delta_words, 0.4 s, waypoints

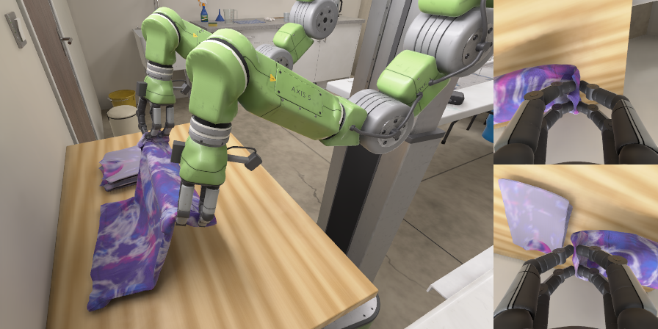R -244 339 637, -24 96 -12, 70 9 -71, 0, tips 19 -9 144, 18 7 144, -18 9 144, -18 -7 144. L -90 338 333, -24 96 -12, 16 -9 -98, 0, tips 18 9 144, 18 -6 142, -18 -9 144, -18 7 144. Base. Camera 518, 1 57 82, 100 -1 0

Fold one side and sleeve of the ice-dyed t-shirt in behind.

R right 31 down 20 away 15 tipaway 4 ccw 1 tipright 7t499523487i500469480m500468479r500530481 L right 31 down 20 away 15 tipaway 3 tipright 7t500478487i500529482m500531480r500469480 B500500500
